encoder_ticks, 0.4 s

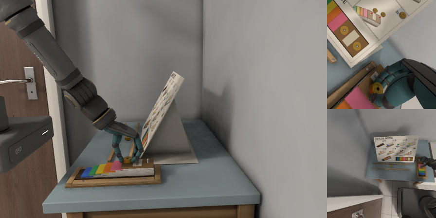R joints 54 37 47 132 32 -17 -62, 452 -14 835, 0 1 -100, 99 12 0, 18, tips 11 22 104, 20 53 105, 5 53 105. Torso joints 557. Base. Camera 533 -649 1101, 3 98 -20, 100 -4 -3
2662,2467,2580,3553,2417,1859,1338,18,11,22,104,20,53,105,5,53,105,557,0,0,2048

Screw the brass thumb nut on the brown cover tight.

2414,2507,2563,3473,2990,1414,1561,3,15,36,101,18,44,102,5,47,103,559,0,0,2048
